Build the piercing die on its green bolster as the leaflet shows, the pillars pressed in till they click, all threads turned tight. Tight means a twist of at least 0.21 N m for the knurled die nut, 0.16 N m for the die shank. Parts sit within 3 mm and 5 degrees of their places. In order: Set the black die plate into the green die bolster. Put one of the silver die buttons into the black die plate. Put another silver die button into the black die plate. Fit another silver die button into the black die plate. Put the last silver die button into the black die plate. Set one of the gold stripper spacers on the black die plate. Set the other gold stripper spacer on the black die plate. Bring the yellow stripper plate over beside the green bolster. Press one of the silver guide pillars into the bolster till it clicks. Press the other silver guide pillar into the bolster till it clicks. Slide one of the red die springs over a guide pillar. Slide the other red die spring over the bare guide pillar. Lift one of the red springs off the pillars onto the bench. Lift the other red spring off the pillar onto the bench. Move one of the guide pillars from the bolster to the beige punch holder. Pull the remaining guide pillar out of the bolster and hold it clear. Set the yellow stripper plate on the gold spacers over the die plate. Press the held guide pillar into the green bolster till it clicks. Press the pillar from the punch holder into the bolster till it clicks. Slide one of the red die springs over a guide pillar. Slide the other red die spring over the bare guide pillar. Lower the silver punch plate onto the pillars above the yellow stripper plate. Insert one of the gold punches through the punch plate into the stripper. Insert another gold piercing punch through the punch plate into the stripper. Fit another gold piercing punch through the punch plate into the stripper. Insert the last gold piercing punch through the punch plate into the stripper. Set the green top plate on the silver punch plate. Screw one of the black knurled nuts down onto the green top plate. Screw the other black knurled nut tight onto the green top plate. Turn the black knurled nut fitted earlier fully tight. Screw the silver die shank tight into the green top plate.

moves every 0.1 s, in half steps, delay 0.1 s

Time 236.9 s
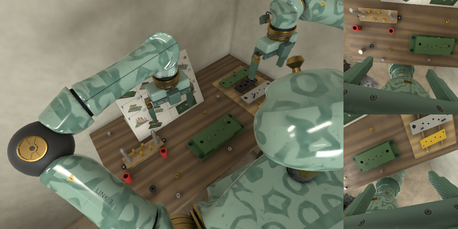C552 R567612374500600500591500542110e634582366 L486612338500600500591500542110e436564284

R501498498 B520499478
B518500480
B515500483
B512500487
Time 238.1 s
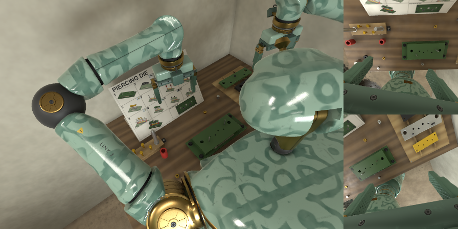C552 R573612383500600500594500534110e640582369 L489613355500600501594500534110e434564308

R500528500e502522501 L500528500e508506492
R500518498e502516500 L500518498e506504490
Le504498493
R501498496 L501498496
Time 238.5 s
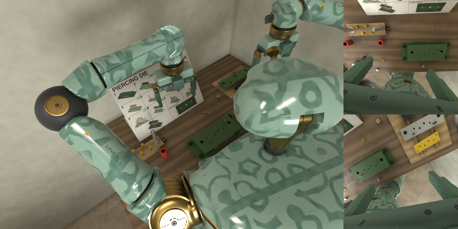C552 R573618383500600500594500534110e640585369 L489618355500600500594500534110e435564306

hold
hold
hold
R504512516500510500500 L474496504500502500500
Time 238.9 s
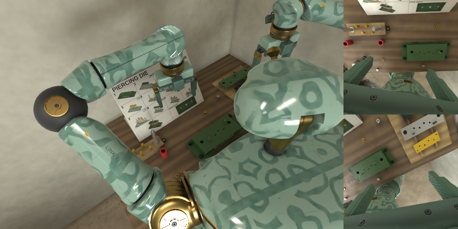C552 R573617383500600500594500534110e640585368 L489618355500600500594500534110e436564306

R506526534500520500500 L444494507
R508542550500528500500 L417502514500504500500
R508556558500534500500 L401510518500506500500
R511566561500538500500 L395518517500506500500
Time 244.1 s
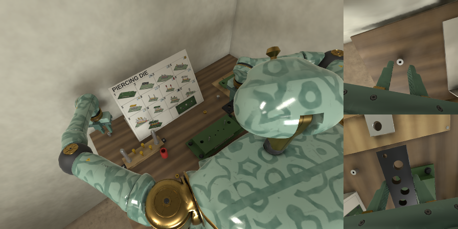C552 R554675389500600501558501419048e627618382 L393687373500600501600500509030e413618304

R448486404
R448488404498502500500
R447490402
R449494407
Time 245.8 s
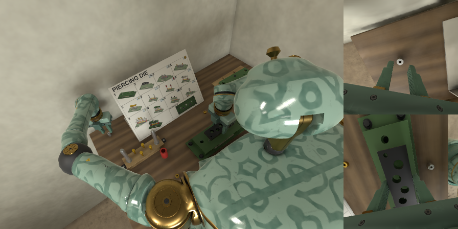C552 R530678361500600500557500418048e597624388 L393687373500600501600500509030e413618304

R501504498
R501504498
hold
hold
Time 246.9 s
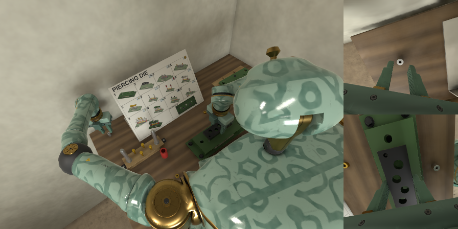C552 R529680362500600501557500418048e597625388 L393687373500600501600500509030e413618304

R501542498
R501516498
hold
hold
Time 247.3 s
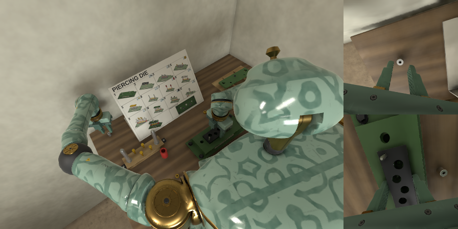C552 R529688362500600500557500418048e597630387 L393687373500600501600500509030e413618304

hold
R501498498500500500510 L498514500
R502492500 L496526501
R503470505 L498528500
R504448517 L500522500
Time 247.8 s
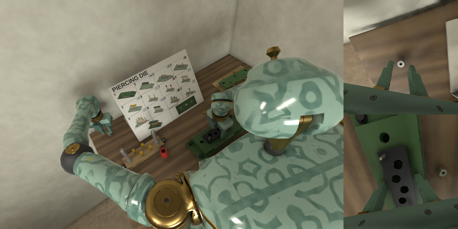C552 R530688362500600501557500418058e597629387 L392690373500600501600500509030e414619305

R509438545 L501512498
R514442575 L502502500500500500470
R519458596
R521476606500500500472e536480497 L500496500
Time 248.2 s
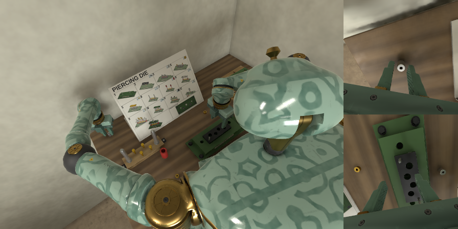C552 R531676371500600501557500418058e602621388 L392693373500600501600500508015e414621306

R522490608
R522502608 L501494498
R520512608 L505478497
R520522608 L510458491
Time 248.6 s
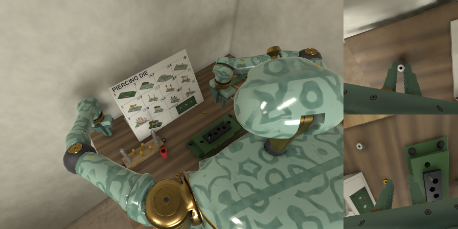C552 R536673394500600500557500418030e608617387 L393693373500600501600500508014e414621306

R521534602 L532440478
R518546592 L554430466
R514552567 L571432460500502498500
R507550539 L579440460
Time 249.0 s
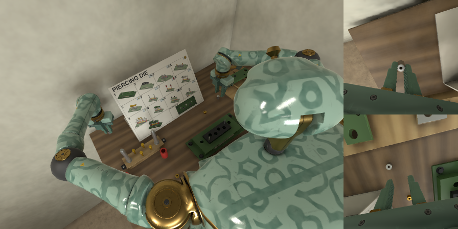C552 R540680416500600499557499418030e606619388 L399681369499600501600501509014e410614298

R502532518 L588448464
R501512504 L594454471498502499500
L598460480498504499500
L600466490500504498500e504474509
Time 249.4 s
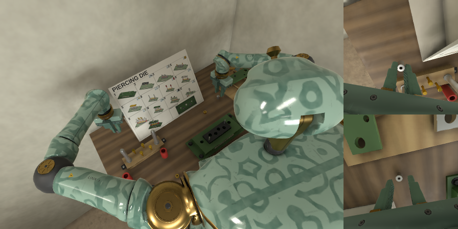C552 R541687422500600500557500418030e604622387 L417670362499600501600501507014e408609289

L603472500500504498500e510472526
L604478504
L607482507500504500500
L607490509500506500500
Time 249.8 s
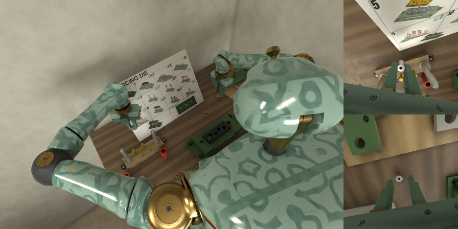C552 R541687422500600500557500418030e605622387 L438664361500600501600500505014e410603294

L606494512500506498500
L606496512500506498500
L605500510500506500500
L604504506500506500500
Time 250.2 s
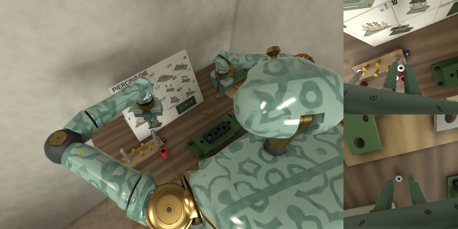C552 R541687422500600500557500418030e605622387 L461662363499600501600501500014e416599307

L605508501500508498500
L605510499501508498500
L602514496502508500500
L603518492500508500500
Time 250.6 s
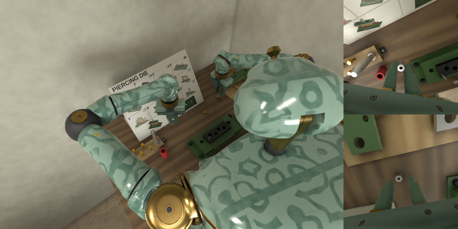C552 R541687422500600500557500418030e605622387 L483664364499600500600501495014e427597321

L602522488500508498500
L601526484500508498500
L596532481501510498500
L588540481502510500500
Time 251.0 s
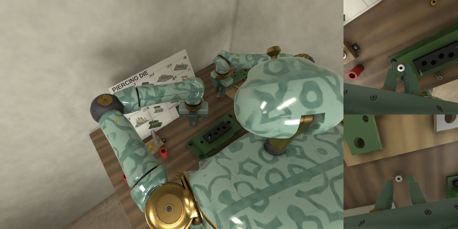C552 R541687422500600500557500418030e605622387 L503668362499600500599501490014e441597333

L568544482500508500500
L542540488500506498500
L517526494
hold
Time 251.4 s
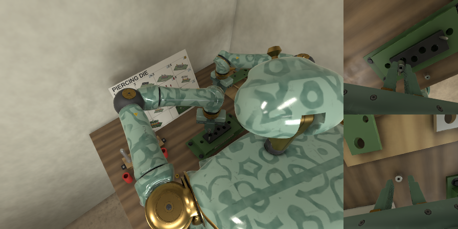C552 R541687422500600500557500418030e605622387 L520678358499600500599501483014e453603341

hold
hold
L500510500516502498500
L502518500530502495500
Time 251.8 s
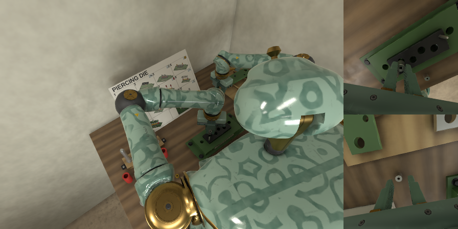C552 R541687422500600500557500418030e605622387 L521679358500600500599500483014e453604341

L501516498522500497500
L501510498508500498500
L501506498
L501504494
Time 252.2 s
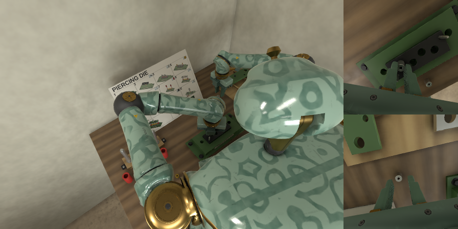C552 R541687421500600500557500418030e605622387 L521682358502599514598500482014e452605340

L500504492
L498504492496500501500
L500504498484500504500
L500504502473500507500
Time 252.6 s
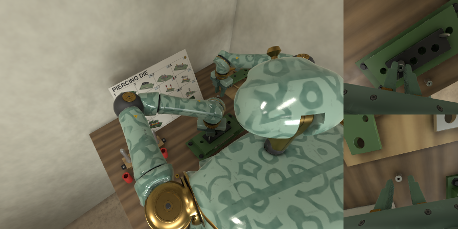C552 R541687422500600500557500418030e605622387 L521683357503599514598500482014e451605340

L501504504480500503500
L501504504
L500502502500500500500
hold
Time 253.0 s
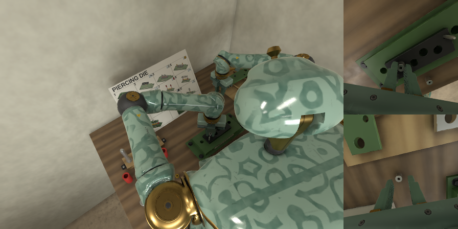C552 R541687422500600500557500418030e605622387 L521684357500600501598500482014e454607341

hold
R497516503 L500504500
R493530504 L500508500
R495532503
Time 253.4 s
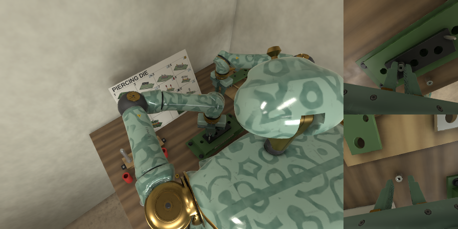C552 R541687422500600500557500418030e604623387 L521684357500600501598500482014e454607342

R498522500 L500502500500500500511
R500512498
R500502500500500502470 L500494498
L491474498500506500500
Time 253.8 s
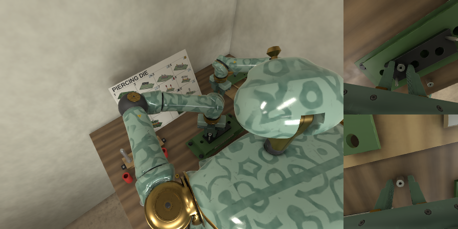C552 R540694422500600500557500418030e602626387 L521686358500600501598500482025e454608342

R500496500500500500500 L479452497500512500500
L454438497500518500500
R499494496 L429434497500522500500
R499484486 L415440496500524500500
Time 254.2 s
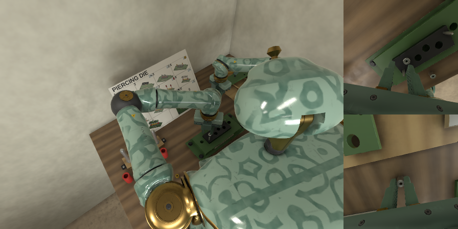C552 R540693422500600500557500418015e602626387 L516677357500600501597500474025e449602338

R497468472 L409444497500526500500e424486442
R493458446 L406450496499526502500
R489454422 L404456494499526502500
R486456409 L402462495500526500500
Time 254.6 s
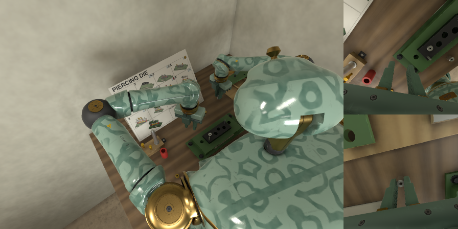C552 R539688416500600501557501418015e606623387 L497665357500600501590500457025e432598326

R485460405e510492500 L403470497500524500500
R483464405 L417486497499520502500
R485468403 L440500498499516502500
R486472400 L468504497
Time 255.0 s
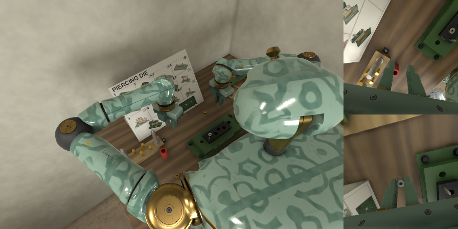C552 R536679397500600501557501418015e608620387 L477659357501600501581500442025e420598312

R486478399
R484486399 L498500499
R485498403
R488516425
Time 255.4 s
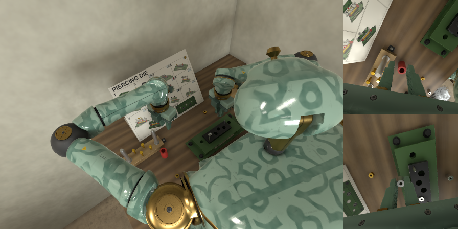C552 R533675376500600501557501418015e604619388 L473659356500600501579500439025e418600309

R493530454
R497522478
hold
R500500498
